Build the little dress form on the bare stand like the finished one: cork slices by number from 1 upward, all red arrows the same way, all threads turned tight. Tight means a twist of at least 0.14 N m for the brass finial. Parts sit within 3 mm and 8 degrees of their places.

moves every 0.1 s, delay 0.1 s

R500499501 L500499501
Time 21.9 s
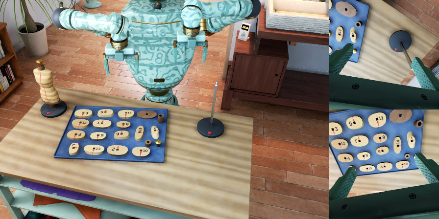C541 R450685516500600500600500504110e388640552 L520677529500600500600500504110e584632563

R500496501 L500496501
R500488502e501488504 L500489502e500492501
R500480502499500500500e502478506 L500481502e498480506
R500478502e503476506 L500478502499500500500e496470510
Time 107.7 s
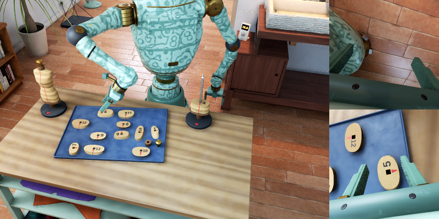C541 R417747537436576493498507600061e396663560 L582858677500600500598500480110e598733670

R502506500
R503514500
R502516500
R501515499
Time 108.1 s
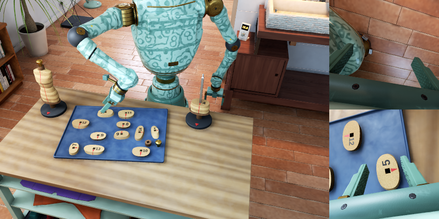C541 R417750537436576493498507600061e398665559 L582858677500600500598500480110e598733670

R500514500
R500512500
hold
R500501500
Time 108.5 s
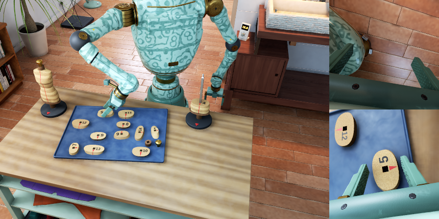C541 R418757537436576493498507600061e399669558 L582858677500600500598500480110e598733670

R500500501500499500482
hold
hold
hold
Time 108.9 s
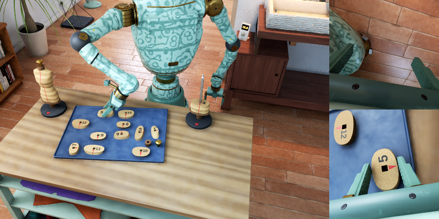C541 R418757537436576493497507600049e399669558 L582858677500600500598500480110e598733670

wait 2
R499489500
R500475500
R506461498500496500500
R514452496500490500500
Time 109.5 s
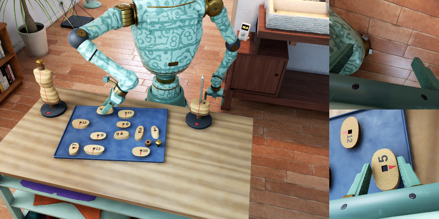C541 R419747536436577491494507600049e397663559 L582858677500600500598500480110e598733670

R525455493500482500500
R535464489500474501500
R541470487500470501500
R543473487500470500500
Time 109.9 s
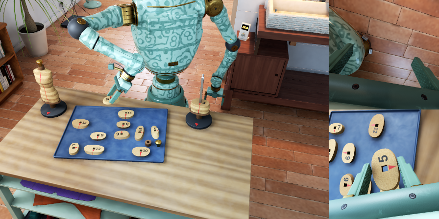C541 R431732533442576472465507593049e400654559 L582858677500600500598500480110e598733670

R542475488500470500500
R541475488500469500500e513481499
R541475489500469500500e507480502
R541474490500470499500
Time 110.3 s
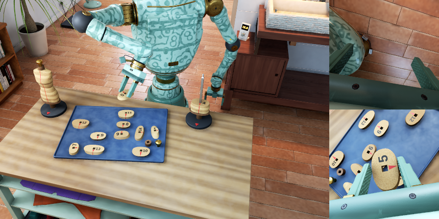C541 R452719527463576447422506563049e408643557 L582858677500600500598500480110e598733670

R541474491500470499500
R540475493500470500500
R539475495499469500500
R538475497500469499500
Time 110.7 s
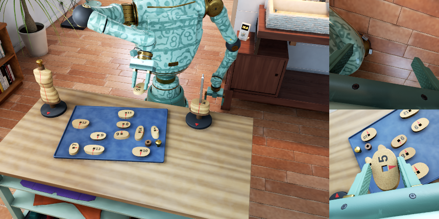C541 R470708523491576436402506521049e407639559 L582858677500600500598500480110e598733670

R537474499500470499500e491494507
R536474500500470499500e491494507
R535474502500469499500
R534475504500469499500
